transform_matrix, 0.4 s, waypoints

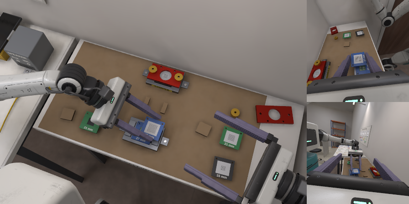R 434 -96 228, 2 100 -7, 100 -3 -1, 128. L 444 55 68, 13 -76 -64, -99 -17 0, 57. Camera 252 -98 844, 31 22 -92, 51 -86 -4
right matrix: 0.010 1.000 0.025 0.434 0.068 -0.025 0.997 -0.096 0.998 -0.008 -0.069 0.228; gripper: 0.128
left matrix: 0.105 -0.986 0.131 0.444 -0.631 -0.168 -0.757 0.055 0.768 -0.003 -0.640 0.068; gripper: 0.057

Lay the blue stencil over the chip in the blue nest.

right matrix: 0.010 1.000 0.025 0.434 0.069 -0.026 0.997 -0.095 0.998 -0.008 -0.069 0.228
left matrix: 0.106 -0.986 0.128 0.429 -0.632 -0.166 -0.757 0.077 0.768 -0.001 -0.640 0.051; gripper: 0.050
